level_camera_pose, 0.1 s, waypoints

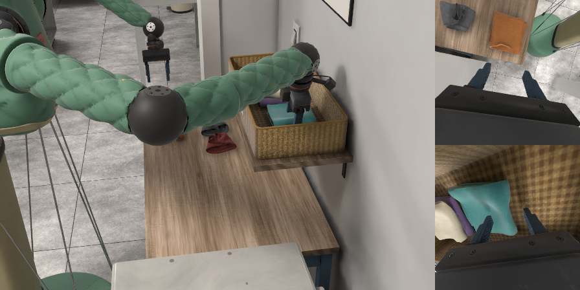R 194 737 1358, -4 96 27, 13 28 -95, 66. L -274 910 2045, 6 91 -42, -99 0 -14, 68. Base. Camera 1871, -2 52 86, 100 3 0
R548684589496596527513528405066 L431728761506591458401500486068 B500500500

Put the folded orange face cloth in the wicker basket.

R548673589496596528513528405066
